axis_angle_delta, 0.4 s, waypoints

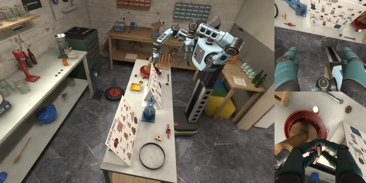R 526 -143 218, -1 -2 -100, -28 96 -2, 0, tips 19 -7 129, 19 6 129, -19 11 130, -19 -12 130. L 368 259 534, 0 0 -100, 0 -100 0, 112, tips 19 66 131, 19 -66 131, -19 -66 131, -19 66 131. Base. Camera 822 1283 1022, -6 -75 -66, -100 4 6

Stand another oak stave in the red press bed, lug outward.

right position: 0.0 0.0 -0.7; rotation: 0.57 0.82 0.02 0.5; thumb: 0.0 0.1 -0.1; index: 0.0 -0.4 -0.2; middle: 0.0 -0.9 -0.4; ring: 0.0 1.0 -0.4
left position: 0.0 0.1 0.0; rotation: -0.75 0.65 -0.12 0.1; ring: 0.0 0.0 0.0
base: 0.0 0.0 0.0
